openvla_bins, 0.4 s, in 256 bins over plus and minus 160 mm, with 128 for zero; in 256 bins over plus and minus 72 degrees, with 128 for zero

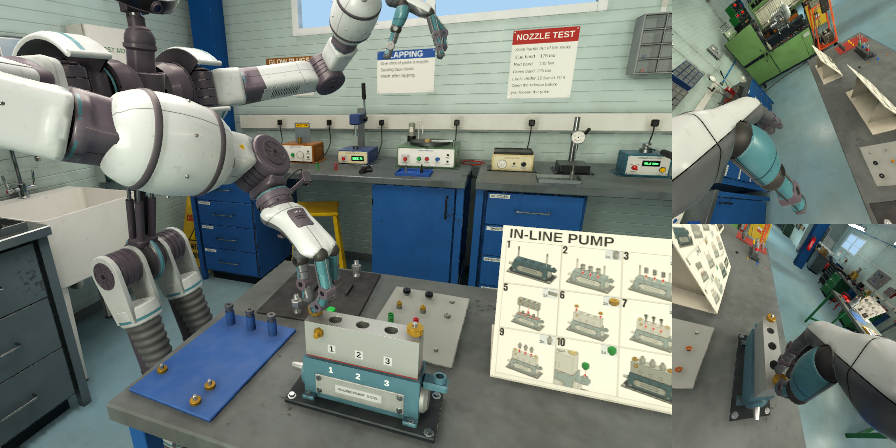R -39 127 706, 2 95 30, 66 22 -72, 11, tips 21 43 153, 34 72 154, 9 76 155. L 214 -470 1098, 2 95 32, -99 -1 10, 119, tips 21 14 152, 30 -130 154, 6 -130 154. Base. Camera 540, -3 -95 -32

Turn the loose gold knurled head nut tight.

128 128 127 126 63 107 0 130 138 124 127 123 126 128 120 126 128 128 128 128 128 128 255 128 128 128 128 128 128 128 128 128 128 128 128
